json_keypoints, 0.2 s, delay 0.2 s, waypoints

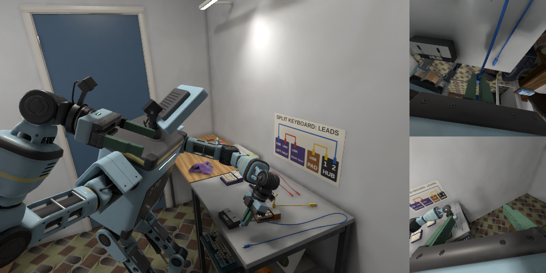R 345 -410 592, 86 29 -42, 33 -94 1, 110. L 509 -24 93, -44 -24 -87, 55 -83 -4, 8. Base. Camera 622 -805 738, -30 90 -31, 95 30 -7
{"right": {"points": [242.1, -445.1, 641.8, 323.9, -348.4, 590.9, 366.6, -471.2, 592.5]}, "left": {"points": [561.1, 5.5, 196.8, 516.4, -35.3, 92.3, 500.9, -12.1, 93.5]}, "base": [0.0, 0.0, 0.000]}

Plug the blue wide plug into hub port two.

{"right": {"points": [241.8, -445.3, 641.6, 323.7, -348.7, 590.8, 366.4, -471.5, 592.4]}, "left": {"points": [484.6, -5.3, 252.8, 491.5, -0.3, 132.7, 479.0, 15.7, 134.3]}, "base": [-0.3, 0.1, 0.000]}
